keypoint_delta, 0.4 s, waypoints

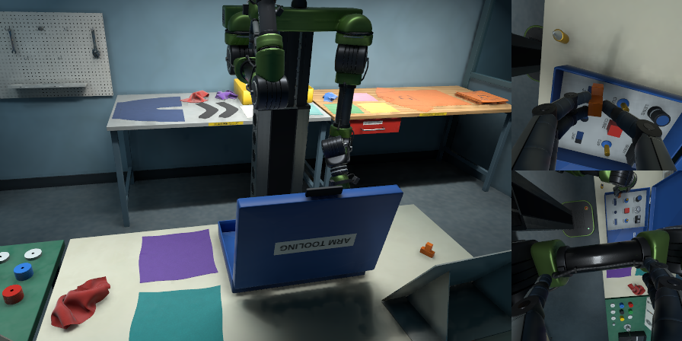R 6 196 1314, 0 100 0, 21 0 -98, 126, tips 0 -75 146, 12 74 147, -12 74 147. L 316 747 1200, -2 100 4, 38 5 -92, 13, tips 0 14 145, 12 -16 146, -12 -16 146. Base. Camera 864, 1 44 90, 100 -3 0

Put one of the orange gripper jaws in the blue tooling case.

R500500500 L470538504493499513508500491t500489496i500510497m500510497 B500499500
